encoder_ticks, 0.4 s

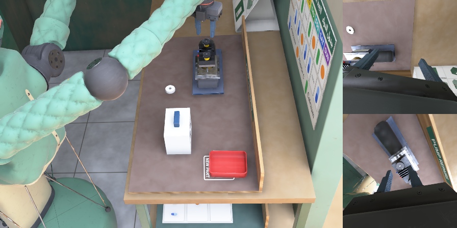R joints 118 -20 -94 57 -60 93 -7, 663 459 225, 0 -1 -100, 99 -11 0, 42. L joints 16 114 -1 111 117 -96 19, 533 619 238, 0 0 -100, 0 100 0, 110. Torso joints 474. Camera 1005 -724 1125, -27 62 -73, 95 31 -9
3395,1825,974,2702,1363,3104,1970,42,2230,3339,2041,3309,3376,952,2263,110,474

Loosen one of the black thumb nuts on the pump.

3391,1827,972,2706,1361,3098,1972,42,2231,3339,2040,3309,3376,952,2263,110,474
